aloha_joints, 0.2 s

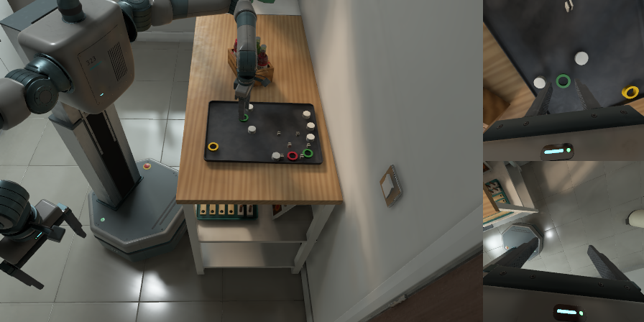R joints 6 102 5 113 105 -95 24, 415 -551 1151, 0 0 -100, 0 -100 0, 128. L joints 77 60 -92 122 -102 82 71, 490 310 912, 0 0 -100, 14 -99 0, 58. Torso joints 762. Base. Camera 903 -629 1941, -24 54 -80, 89 45 4
[1.351, 1.045, -1.609, 2.127, -1.786, 1.432, 1.244, 0.45, 0.102, 1.776, 0.091, 1.979, 1.837, -1.664, 0.420, 1.00, 0.762, 0.000, 0.000, 0.000]

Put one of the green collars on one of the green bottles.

[1.321, 1.038, -1.620, 2.109, -1.817, 1.406, 1.239, 0.45, 0.100, 1.777, 0.092, 1.979, 1.838, -1.663, 0.420, 1.00, 0.762, 0.000, 0.000, 0.000]
